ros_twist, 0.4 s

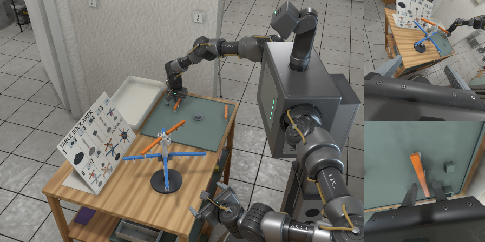R 462 -657 37, -10 -30 -95, 94 -33 0, 38. L 370 323 390, 34 -79 -52, -77 -55 33, 110. Base. Camera 449 1087 1368, 0 -76 -65, -100 1 -1

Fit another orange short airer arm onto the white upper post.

right_twist: {linear: {x: 0.000, y: -0.001, z: 0.000}, angular: {x: 0.00, y: 0.00, z: 0.00}}
right_gripper: {position: 0.000}
left_twist: {linear: {x: 0.000, y: 0.000, z: 0.000}, angular: {x: 0.00, y: 0.00, z: 0.00}}
left_gripper: {position: 0.110}
cmd_vel: {linear: {x: 0.000, y: 0.000}, angular: {z: 0.000}}
